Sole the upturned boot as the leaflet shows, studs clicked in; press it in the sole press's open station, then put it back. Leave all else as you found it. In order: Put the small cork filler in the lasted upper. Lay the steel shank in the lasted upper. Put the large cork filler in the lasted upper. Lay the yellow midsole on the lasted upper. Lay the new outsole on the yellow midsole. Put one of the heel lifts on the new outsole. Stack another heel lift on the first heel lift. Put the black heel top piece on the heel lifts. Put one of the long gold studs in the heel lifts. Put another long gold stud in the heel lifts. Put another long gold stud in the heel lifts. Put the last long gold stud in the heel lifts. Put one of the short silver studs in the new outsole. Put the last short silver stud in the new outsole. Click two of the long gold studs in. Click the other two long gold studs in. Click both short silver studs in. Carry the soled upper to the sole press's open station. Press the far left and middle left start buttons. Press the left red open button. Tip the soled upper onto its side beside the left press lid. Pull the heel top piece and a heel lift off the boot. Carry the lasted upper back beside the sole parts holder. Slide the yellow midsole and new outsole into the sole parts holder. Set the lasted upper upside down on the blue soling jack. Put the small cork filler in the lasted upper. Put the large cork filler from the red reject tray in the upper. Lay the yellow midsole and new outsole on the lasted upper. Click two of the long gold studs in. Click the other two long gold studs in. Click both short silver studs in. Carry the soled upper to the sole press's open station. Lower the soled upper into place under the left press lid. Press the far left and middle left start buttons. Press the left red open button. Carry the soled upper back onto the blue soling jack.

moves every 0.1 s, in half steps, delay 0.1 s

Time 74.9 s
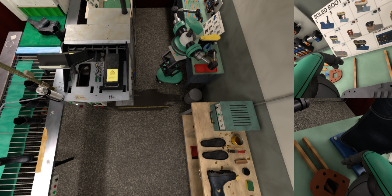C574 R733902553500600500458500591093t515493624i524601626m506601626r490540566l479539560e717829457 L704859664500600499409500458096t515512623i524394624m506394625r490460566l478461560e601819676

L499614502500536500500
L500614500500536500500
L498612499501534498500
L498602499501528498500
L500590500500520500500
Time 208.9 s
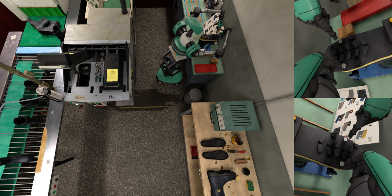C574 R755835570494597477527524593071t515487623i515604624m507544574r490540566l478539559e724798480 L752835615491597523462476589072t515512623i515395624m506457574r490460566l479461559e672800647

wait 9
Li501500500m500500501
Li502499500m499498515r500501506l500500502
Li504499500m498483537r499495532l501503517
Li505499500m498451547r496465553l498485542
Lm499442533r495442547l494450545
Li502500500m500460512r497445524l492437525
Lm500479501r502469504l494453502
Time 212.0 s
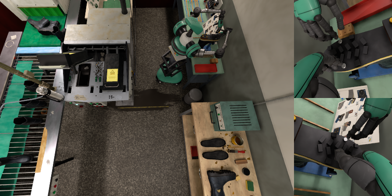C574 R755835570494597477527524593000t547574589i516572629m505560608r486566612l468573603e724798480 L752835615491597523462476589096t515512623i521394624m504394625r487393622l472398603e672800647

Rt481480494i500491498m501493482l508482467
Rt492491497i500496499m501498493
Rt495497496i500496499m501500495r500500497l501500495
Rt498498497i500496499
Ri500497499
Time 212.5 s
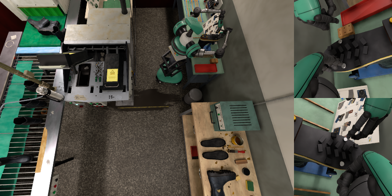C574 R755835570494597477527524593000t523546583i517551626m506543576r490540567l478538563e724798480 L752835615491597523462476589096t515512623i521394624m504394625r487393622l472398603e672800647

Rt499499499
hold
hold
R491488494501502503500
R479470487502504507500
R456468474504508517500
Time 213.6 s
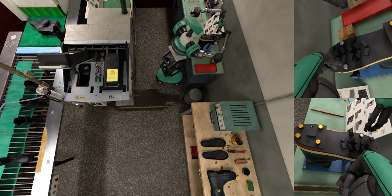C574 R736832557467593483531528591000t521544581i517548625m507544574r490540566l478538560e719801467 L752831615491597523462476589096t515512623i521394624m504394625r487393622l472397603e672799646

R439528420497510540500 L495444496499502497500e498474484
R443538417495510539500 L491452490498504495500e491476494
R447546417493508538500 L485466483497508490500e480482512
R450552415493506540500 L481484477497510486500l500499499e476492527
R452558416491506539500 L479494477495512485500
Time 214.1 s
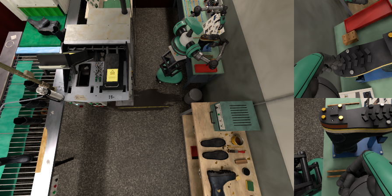C574 R720840536437576484527541587000t521544581i517548625m507544574r490540566l478538560e709813450 L750820613497598521464479591096t515512623i521394624m504394625r487393622l472397603e671794644

R453560419492506538500 L477498476495512485500
R451560418490506537500 L477500476495512485500
R449556417490504537500 L478500474495512485500
R446554418490502537500 L478500474495512485500
R444552418488502536500 L477498476495512485500
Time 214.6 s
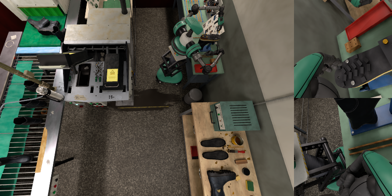C574 R707854515415550483516555582000t521544581i517548625m507544574r490540566l478538560e693824438 L745820606512598517472486595096t515512623i521394624m504394625r487393622l473399604e664794652

R440546418486502535500e430528476 L478498479495512485500
R438540417486502535500e428528480 L479498477495512485500
R436534417486500535500 L477500476495512485500
R437528415485498537500 L477500476497512486500
R439518420486496535500e448482490 L479500477496512488500e491506512
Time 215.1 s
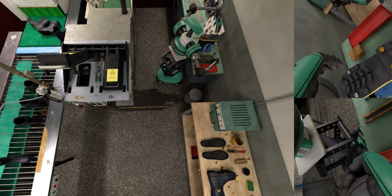C574 R691864493404519481499566575000t521544581i517548625m507544574r490540566l478538560e675831432 L740820599527596512481493598096t515512623i521394624m504394625r487393622l473399604e659796658

R445510427487494532500e462458493 L481500477496510488500e483504515
R451504433487494527500e478438496 L482500480494510487500e481504514
R460502443489494523500e491436501 L480500479495510485500
R469500458491494518500e501444503 L480504479496512488500
R484500476e503472503 L485518483497510490500
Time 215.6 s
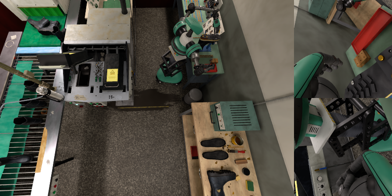C574 R679865476403492477478571567000t521544581i517548625m507544574r490540566l478538560e665821430 L735820593539592506490498599096t515512623i521394624m504394625r487393622l473399604e655798662

Re502488501 L490524487497506492500
hold
L498504499
hold
hold
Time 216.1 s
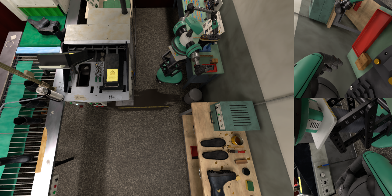C574 R678865474403490476476571566000t521544581i517548625m507544574r490540566l478538560e666817430 L734823591543590503494500600096t515512623i521394624m504394625r487393622l473399604e653800664

hold
hold
L500498500
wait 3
R500500500
R500510500e515482506 L501510498e525552503
R502526501499500502500e531472514 L502530501499500502500e548614504
R504540501e539478522 L505550504e560652500
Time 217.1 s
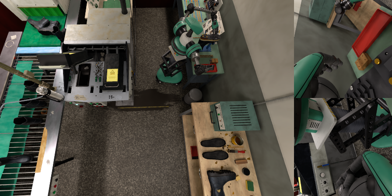C574 R677866474403490476476571566000t521544581i517548625m507544574r490540566l478538560e667816431 L734823591544590503494500600096t515512623i521394624m504394625r487393622l473398604e654803665

R504546501e537488526 L506554507e557650492
R502544501e533490526 L501546503e551632486
R498536499e528488528 L496532499e548608482
R496518499501500498500e520482525 L493512497e539576477
Re511482515 L494498498e524540482
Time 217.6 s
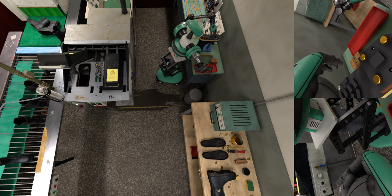C574 R678877474403489476476571566000t521544581i517548625m507544574r490540566l478538560e676812437 L734836591543590503494500600096t515512623i521394624m504394625r487393622l473398604e668839663

hold
L498500499500500500500
hold
hold
hold
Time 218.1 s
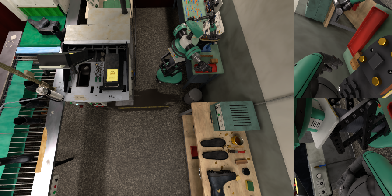C574 R677877474403489476476571566000t521544581i517548625m507544574r490540566l478538560e677809439 L734835591543590503494500600096t515512623i521394624m504394625r487393622l473398603e671844661

hold
R501500503501500498500 L498504499
R519504523507500492500 L499524497
R537508547514502486500 L501548496502502501500
R556510572521502480500 L503560499
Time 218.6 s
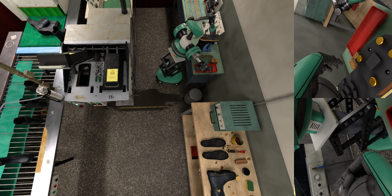C574 R680878477403494476478569569000t521544581i517548625m507544574r490540566l478538560e678810438 L734839591543590503494500600096t515512623i521394624m504394625r487393622l473397603e671845661

R566506584524502477500 L502560501
R567498587527502474500 L500556500
R563490585530500473500 L498550499
R558480581530500473500 L498530499
R554472580528498472500 Lt500492501i500507501m500503500r500503500l500503502
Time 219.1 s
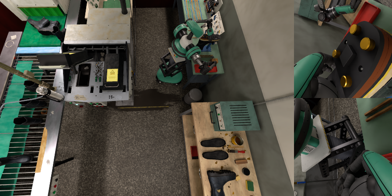C574 R696879498404520478492554584000t521544581i517548625m507544574r490540566l478538560e686823437 L734853591543590503495499600096t515512623i521394624m504394625r487393622l472397603e667853662

R551462578528496472500 L500500500t500490501i500510501m500505500r500505500l500504502
R547456577529494471500 Lt500491501m500505500l500504502
R543450575526492472500 Lt500499500m500505500r500505500l500505502
R539448576526490472500 Li500499500m500505500r500505500l500505502
R535444574528490472500 L500500500m500505500r500505500l499505502
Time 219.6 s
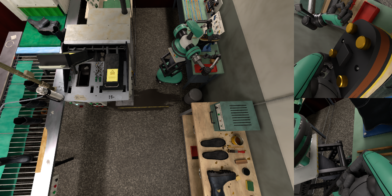C574 R709869518414547481498534594000t521544581i517548625m507544574r490540566l478538560e697836439 L734853591543590503495499600088t515505624i521403625m504400625r487400622l473406607e666854663

R531440575527490474500 L500502500t500500501m500505500r500499500l499506501
R526438575526488474500e564542549 Lt500488502i500507501m500502500r500501500l499498500
R522440573525486475500e567532559 L499504502t501465500i500518501m500507500r500504501l500495498
R517448560521488478500 Lt503445493i499528500m500513500r500507501
R512460546515492484500 L500504500t504442489i499530499m500517499r501510501
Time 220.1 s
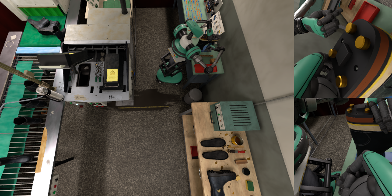C574 R716854538430570486492512599000t521544581i517548625m507544574r490540566l478538560e713848451 L734854591543590503495499600082t515501625i521406625m504403625r487400622l473411609e666854663

R506478524508496490500 L501506498t504444489m500518499
R503492508 L501506498
L501508498r500510501
hold
L501510498
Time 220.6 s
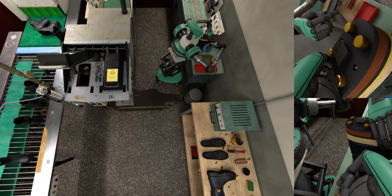C574 R717850542434574488490507599000t521544581i517548625m507544574r490540566l478538560e718850457 L734854591543590503496499600081t515500624i520406625m504403625r487401621l474411609e666854663

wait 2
L501498498
L501486498
R500500500 L501472498
L500454500
L496430499t502443488m500516499r500508501
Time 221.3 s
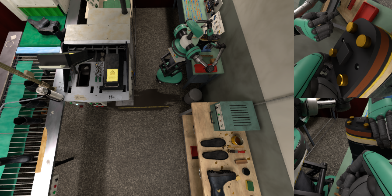C574 R718850542434574488490507599000t521544581i517548625m507544574r490540566l478538560e718850457 L734853591542591503496498600081t518500625i521406625m504403625r488401622l474411609e667853662

L493406497
L493402497
L494408498498498499500
L492418503500496500500
L488424515500492500500e503456499
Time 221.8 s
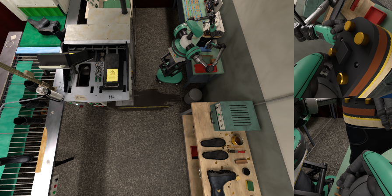C574 R718850542434574488490507599000t521544581i517548625m507544574r490540566l478538560e718850457 L734835591543590503495499600080t520500625i521406625m504403625r488402622l473411609e672843659

L475448535500482500500e479474522
L464472552498472499500e456492541
L458490563500468500500e447504546
L458492563500468500500e444504544
L459494561500468500500e443504540
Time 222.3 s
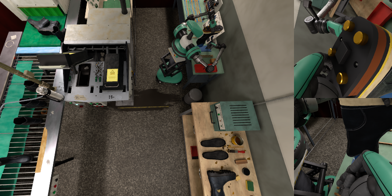C574 R718850542434574488490507599000t521544581i517548625m507544574r490540566l478538560e718850457 L728826601542590510478499597080t521499625i521405625m504403625r487402622l473410609e666838665

L459492559500468500500e442502537
L459492561500468500500e442500533
L459492561501468503500t498444489i499531500l499497499e440498532
L460490562499468502500
L461490560500468500500
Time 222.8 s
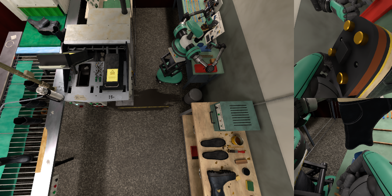C574 R718850542434574488490507599000t521544581i517548625m507544574r490540566l478538560e718850457 L718827617537590521451500587080t521499625i521405625m504403625r487402622l473410609e651839674

L461492560500468500500
L459492559502468501500
L459492561500468500500
L459492561500468500500
L460492562500468500500t497445488
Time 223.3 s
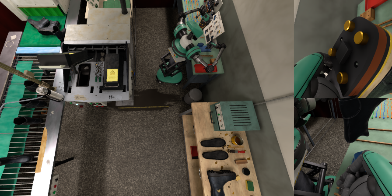C574 R718850542434574488490507599000t521544581i517548625m507544574r490540566l478538560e718850457 L709827634530590531428500570081t520499625i521405625m504403625r487402622l473409608e634839679

L461492560500468500500
L461490560500468500500
L460492557502470501500
L465490551502474501500
L472490538500478500500
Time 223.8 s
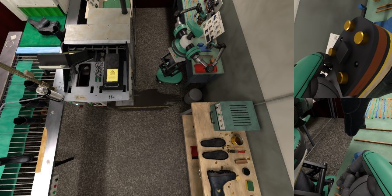C574 R718850542434574488490507599000t521544581i517548625m507544574r490540566l478538560e718850457 L699828650520591537412500547081t520499625i521405625m504403625r487402622l473409608e617838680

L484490519
L494490504500496500500
hold
hold
hold
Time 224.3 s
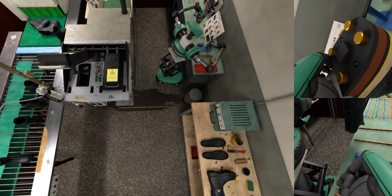C574 R718850542434574488490507599000t521544581i517548625m507544574r490540566l478538560e718850457 L696828656516591539408500538081t520499624i521405625m504403625r487402622l473409608e611837679

L495490496
Lt496445488i500532499r501507501
B498498500
B497496500
B495494501
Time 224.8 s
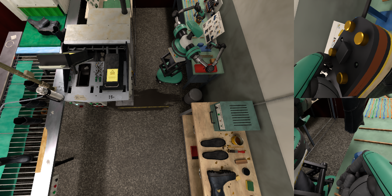C574 R718850542434574487490508599000t521544581i517548625m507544574r490540566l478538560e718850456 L696828656516591539408500538081t519499624i522405625m504402625r488401622l473409608e611837679

B493492501
B491490501
Lt499445489 B490487501
B488485502
B486483502
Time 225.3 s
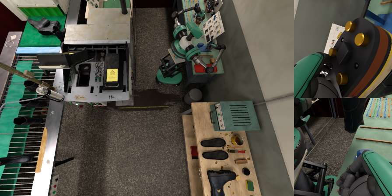C574 R716850537434574487489508599000t521544581i517548625m507544574r490540566l478538560e717850451 L693828651516591539407500538081t518499624i522405625m505402625r488401622l473409608e609837674

B485482502
Lt500445488i499531499r499507501 B483480503
B482478503
B480476503
B479474503
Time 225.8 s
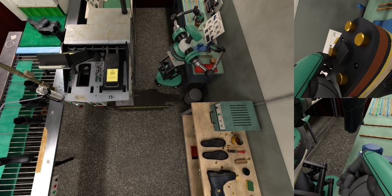C574 R712850526434574487488508599000t521544581i517548625m507544574r490540566l478538560e714850440 L689828639516591539407500537081t518499624i522405625m505403625r488401622l473409608e604837661

Lt501445489 B477472503
B475470503
L496488494 B474469504
B473467504
B471466504
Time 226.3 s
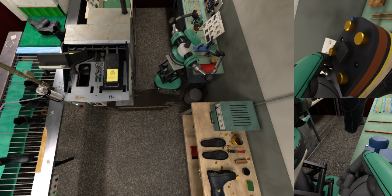C574 R707850508434574486487508599000t521544581i517548625m507544574r490540566l478538560e710850423 L682828622515591539407500536081t520499625i522405625m505403625r488401622l473409608e597837643

B470464504
B469462505
B468461505
B466460505
B466458504
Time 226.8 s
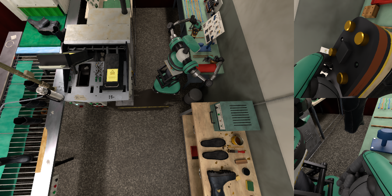C574 R701850486435574485486508599000t521544581i517548625m507544574r490540566l478538560e705850401 L674828599515591540406500535081t520499625i522405625m505403625r488401622l473409608e589837619

B465457505
B464456505
B462455505
B462454505
B461453506
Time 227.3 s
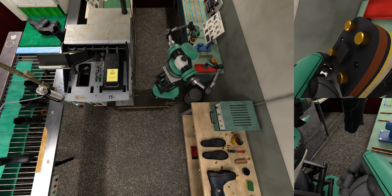C574 R694850460435574484484508598000t521544581i517548625m507544574r490540566l478538560e699850374 L665828572514591540406500533081t520499625i522405625m505403625r488401622l473409608e579837591

B461453506
B460452506
B460451505
B459450506
B459450506
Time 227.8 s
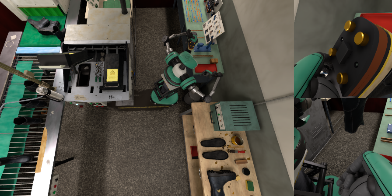C574 R686850431435574482482508598000t521544581i517548625m507544574r490540566l478538560e694850345 L656828543513591540405500531081t520499625i522405625m505403625r488401622l473409608e569837559

B459450506
B458450506
B458449506
B458449506
B458449506
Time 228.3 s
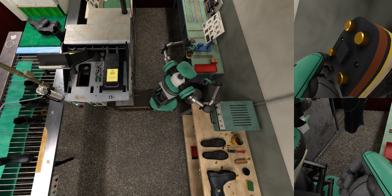C574 R679850400436574481480508598000t521544581i517548625m507544574r490540566l478538560e688850315 L646828511512591540404500529081t520499625i522405625m505403625r488401622l473409608e559837526

B458450506
B458450506
B459450506
B459450506
B459450506
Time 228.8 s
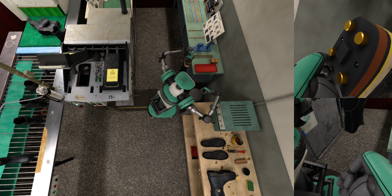C574 R673850369436574480478508597000t521544581i517548625m507544574r490540566l478538560e684850284 L637828479511591541404500527081t520499625i522405625m505403625r488401622l473409608e550837492

B459451505
B460452505
B461452505
B462453506
B462454506
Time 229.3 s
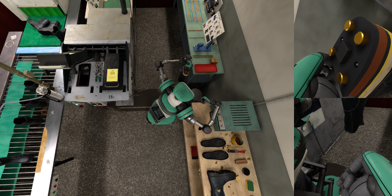C574 R667850338437574478476507597000t521544581i517548625m507544574r490540566l478538560e680850253 L629828448511591541403500525081t520499625i522405625m505403625r488401622l473409608e542837459

B463455505
B464456505
B465457505
B465459505
B466460505
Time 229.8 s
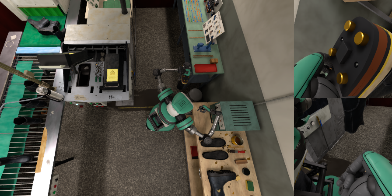C574 R663850310437574477474507596000t521544581i517548625m507544574r490540566l478538560e677850226 L623828419510591541403500523081t520499625i522405625m505403625r488401622l473409608e536837429

Li498531499r500507501 B468461505
B469462504
B470464504
B471465504
B473467504
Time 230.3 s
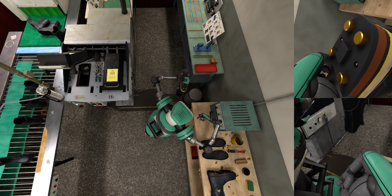C574 R659850286437574476472507596000t521544581i517548625m507544574r490540566l478538560e675850202 L618828394509591541402500522081t520499625i521405625m504403625r488401622l473409608e530837402

B474469504
B475471504
B477472503
B479473503
B480475503
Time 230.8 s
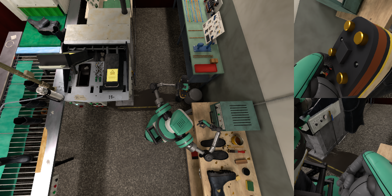C574 R657850267438574475471507595000t521544581i517548625m507544574r490540566l478538560e673850183 L614828374509591541402500520081t520499625i521405625m504403625r488401622l473409608e526837381

B481478503
B483480502
B485482502
B486483502
B488486502
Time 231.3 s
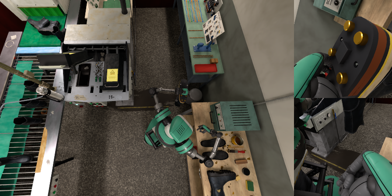C574 R655850253438574475470507595000t521544581i517548625m507544574r490540566l478538560e673850169 L611828360508591542402500519081t520499625i521405625m504403625r488401622l473409608e523837366

B490487501
B492490501
B493492501
B495494501
B496496500
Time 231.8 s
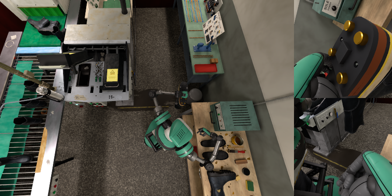C574 R655850246438574475470507595000t521544581i517548625m507544574r490540566l478538560e672850162 L610828352508591542402500519081t520499625i521405625m504403625r488401622l473409608e522837358

hold
hold
hold
hold
Lt498444488
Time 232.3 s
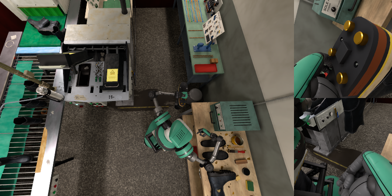C574 R654850244438574474470507595000t521544581i517548625m507544574r490540566l478538560e672850161 L609828351508591542402500519081t520499625i521405625m504403625r488401622l473409608e522837357

hold
hold
hold
R496484516506496496500 L495490491500510500500
R494468536514492491500 L491490484500522500500
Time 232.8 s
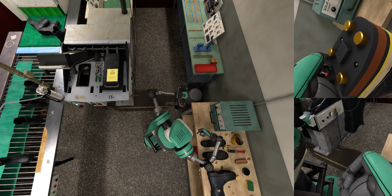C574 R654850244438574474470507595000t521544581i517548625m507544574r490540566l478538560e672850161 L610828351508591542402500519081t520499625i521405625m504403625r488401622l473409608e522837357

R493454555521488485500 L487490480501532498500
R491448565526486482500 L485490479501536498500
R488446573526484482500 L483490478501538498500
R488450575526484482500 L483490478500540500500
R487456577526482482500 L484492476500540500500
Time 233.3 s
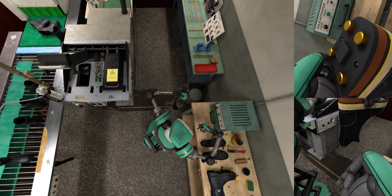C574 R653840259450585483460495591000t521544581i517548625m507544574r490540566l478538560e679850178 L608828347519590538410500544081t520499625i521405625m504403625r488401622l473409608e515835354

R487460577529482481500e513476581 L485492477500540500500
R487464581529484481500 L485492477500538500500
R486470583527484481500 L485490479498538499500
R486474583526484482500 L483492478498540499500
R488470584527484481500 L483494478500540500500
